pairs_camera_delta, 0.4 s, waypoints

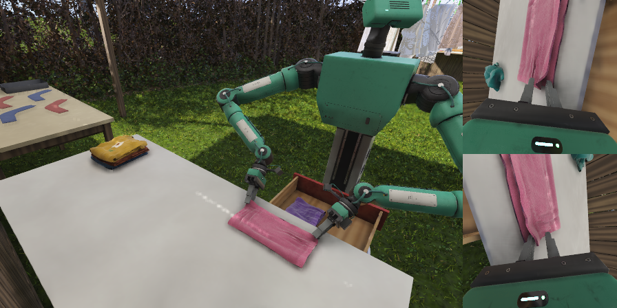R 70 190 952, -33 88 -33, -38 -45 -81, 23. L 290 274 812, -75 66 -3, 37 46 81, 24. Base. Camera 1461, 3 -87 -49

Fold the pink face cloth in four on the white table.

R: position x=+3 y=-7 z=+3 grip=+1 | L: position x=+5 y=-6 z=+0 rotation rx=-0.1 ry=+0.0 rz=+0.0 grip=-1 | base forward=+0 left=+0 turn_left=+0.0
